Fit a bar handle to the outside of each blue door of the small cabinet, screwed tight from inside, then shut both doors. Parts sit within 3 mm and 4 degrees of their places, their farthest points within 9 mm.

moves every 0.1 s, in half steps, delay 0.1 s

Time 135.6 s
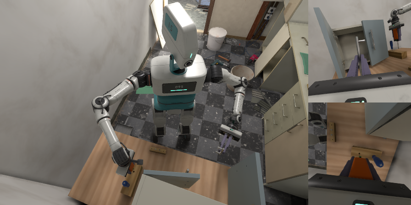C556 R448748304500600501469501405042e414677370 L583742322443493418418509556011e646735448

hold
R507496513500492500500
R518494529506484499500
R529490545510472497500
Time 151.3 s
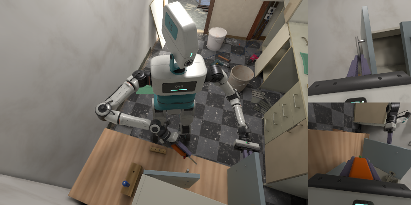C556 R528744322560568457565428476042e415686368 L610730293475475407403500526011e633751431

R412548549524502551500
R414540550528500549500
R414532553531498549500
R418524548531496544500
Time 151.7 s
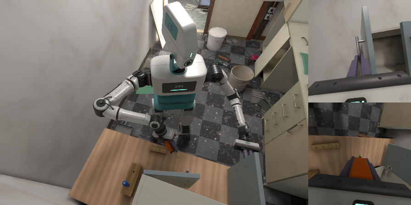C556 R511753332534589470583457466042e416679369 L610730293475475407404500526011e633750431

R423518542532494540500e520472493
R436510534530492533500e522478491
R451504525525492527500e520486490
R466502514518496519500e517490491
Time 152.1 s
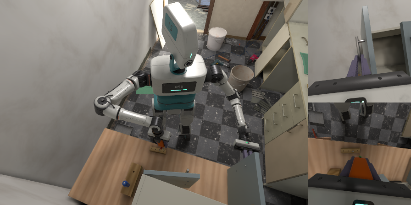C556 R495756341509599493593489465042e419673368 L610730293475475407404500526011e633751431

R480500510511498511500
R488498506507498508500
R493498502
R497498500502500501500
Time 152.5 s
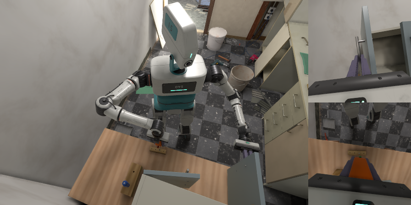C556 R491756343500600501594500467042e421672366 L610730293475475407404500526011e633751431

hold
hold
hold
R500502500
R500504500
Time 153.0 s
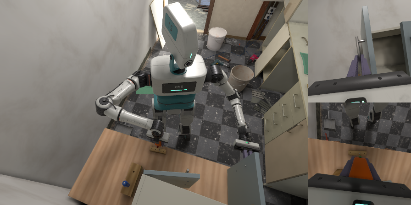C556 R490757343500600502594500467042e421672366 L610730293475475407404500526011e633751431

R500508500
R502510501
R503512500
R501512498
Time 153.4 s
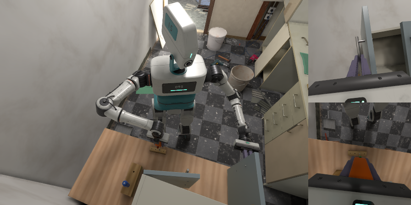C556 R491759343500600502594500467042e422673366 L610730293475475407403500526011e633751431

R500512500
R502512501
R502508501
R500506500
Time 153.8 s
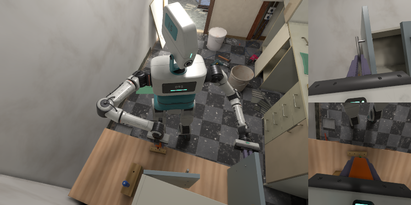C556 R491762343500600502594500467042e422675365 L610730293475475407403500526011e633751431

R500508500
R500512500
R500512500
R500510500
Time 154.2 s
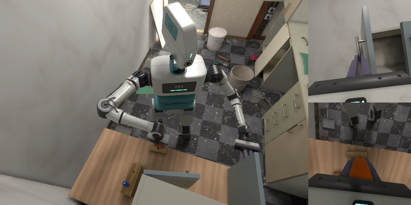C556 R491764343500600501594500467042e422676365 L610730293475475407403500526011e633751431

hold
hold
R499506502
R499504502
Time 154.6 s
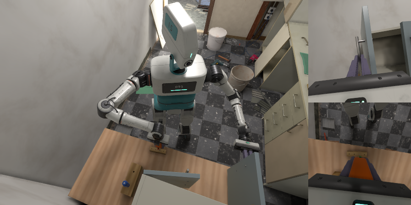C556 R491765343500600501594500467042e422676365 L611730293475475407403500526011e633751431

R499494502
R499480502
R500466500
R500462500
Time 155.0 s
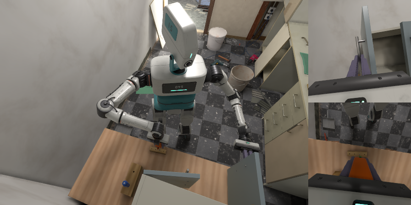C556 R490761343500600502594500466042e422675366 L611730293475475407403500526011e633751431

R501466498
R500474500
R501484498
hold
